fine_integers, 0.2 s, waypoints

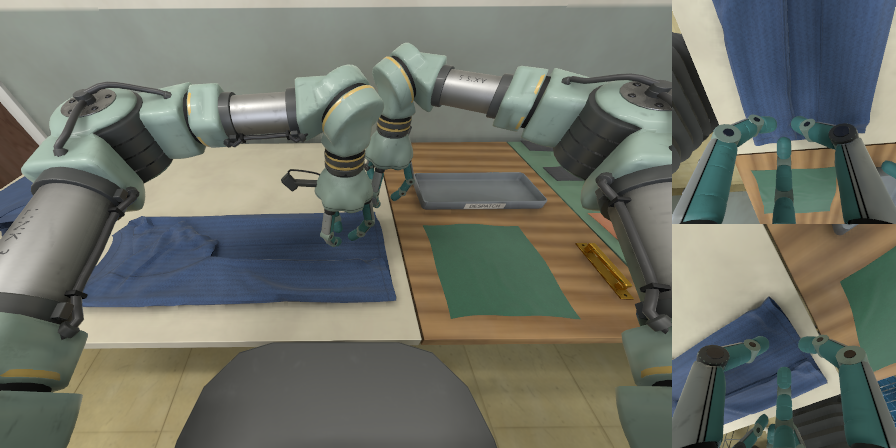R 564 -108 919, 0 1 -100, -87 -50 0, 40, tips 0 -28 147, 24 14 146, -24 14 146. L 447 -17 919, 0 1 -100, 91 42 0, 21, tips 0 18 147, 15 -9 146, -16 -9 147. Base. Head 0 45. Camera 109 -6 1285, 70 0 -71, 0 -100 0
56448,-10777,91884,-27117,15738,31,3969,0,-2808,14658,2394,1392,14637,-2385,1422,14650,44673,-1674,91893,-16935,-26432,-97,2061,0,1833,14658,1540,-931,14615,-1615,-919,14670,0,0,0,-7,7837

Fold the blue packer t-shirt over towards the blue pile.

56427,-10613,91923,-27136,15744,2,3963,0,-2757,14654,2377,1360,14642,-2370,1366,14655,44663,-1516,91913,-16944,-26456,-53,2112,0,1806,14639,1627,-919,14611,-1636,-936,14678,93,-2193,4,-33,7843
